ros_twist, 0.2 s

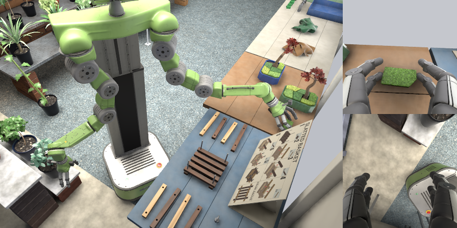R 120 -438 544, 0 0 -100, -86 51 0, 126, tips 18 -74 147, 18 74 147, -18 74 147, -18 -74 147. L 553 735 851, 69 42 -59, 52 -85 0, 76, tips 18 47 147, 18 -45 147, -18 -47 147, -18 47 146. Base. Camera 1016 -262 1854, -60 33 -73, 46 89 2

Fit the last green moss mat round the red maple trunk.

right_twist: {linear: {x: 0.000, y: 0.000, z: 0.000}, angular: {x: 0.00, y: 0.00, z: 0.00}}
right_gripper: {position: 0.126}
right_thumb: {thumb_x: 0.000, thumb_y: 0.000, thumb_z: 0.000}
right_index: {index_x: 0.000, index_y: 0.000, index_z: 0.000}
right_middle: {middle_x: 0.000, middle_y: 0.000, middle_z: 0.000}
right_ring: {ring_x: 0.000, ring_y: 0.000, ring_z: 0.000}
left_twist: {linear: {x: 0.000, y: 0.000, z: 0.000}, angular: {x: 0.00, y: 0.00, z: 0.00}}
left_gripper: {position: 0.073}
left_thumb: {thumb_x: 0.000, thumb_y: 0.005, thumb_z: 0.000}
left_index: {index_x: 0.000, index_y: 0.008, index_z: 0.000}
left_middle: {middle_x: 0.000, middle_y: 0.017, middle_z: 0.004}
left_ring: {ring_x: 0.000, ring_y: -0.011, ring_z: 0.000}
cmd_vel: {linear: {x: 0.000, y: 0.000}, angular: {z: 0.00}}
